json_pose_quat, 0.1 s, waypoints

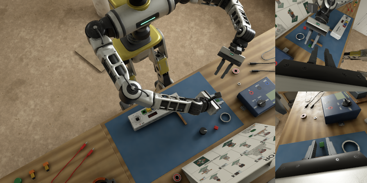R 498 152 884, -2 80 -60, 100 3 0, 32. L 424 196 981, 26 -72 -64, -94 -34 0, 22. Base. Camera 767 -363 1958, -43 17 -89, 51 86 -9
{"right": {"position": [0.498, 0.152, 0.884], "rotation": [0.318, -0.623, -0.643, -0.311], "gripper": 0.032}, "left": {"position": [0.424, 0.196, 0.981], "rotation": [0.244, 0.742, -0.521, 0.344], "gripper": 0.022}, "base": [0.000, 0.000, 0.000]}

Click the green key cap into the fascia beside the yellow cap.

{"right": {"position": [0.499, 0.153, 0.878], "rotation": [0.319, -0.623, -0.644, -0.310]}}
